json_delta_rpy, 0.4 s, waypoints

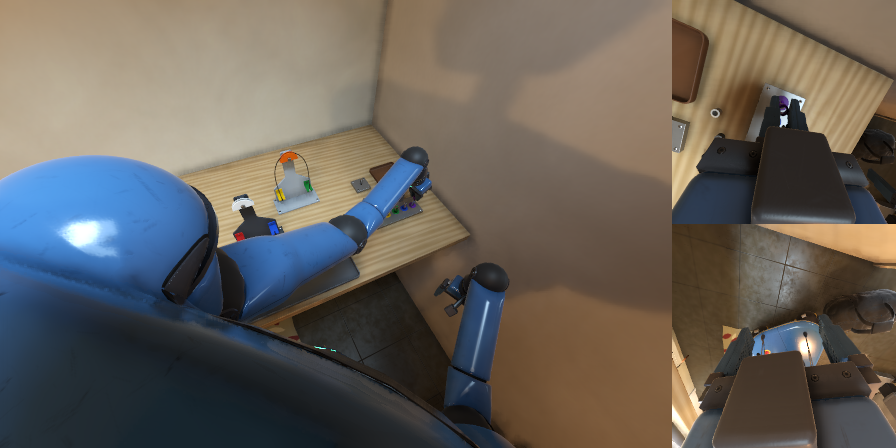R 490 -148 772, 5 1 -100, -17 -99 -2, 94. L 759 107 872, 36 -15 -92, -37 -93 0, 15. Camera 91 38 1545, 49 30 -82, 53 -85 0

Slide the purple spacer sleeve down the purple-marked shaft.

{"right": {"position": {"x": 0.1, "y": 0.0, "z": 0.0}}, "left": {"position": {"x": 0.5, "y": 0.0, "z": -10.7}, "rotation": {"roll": 0.1, "pitch": 0.1, "yaw": 0.0}, "grip": 0.00}}
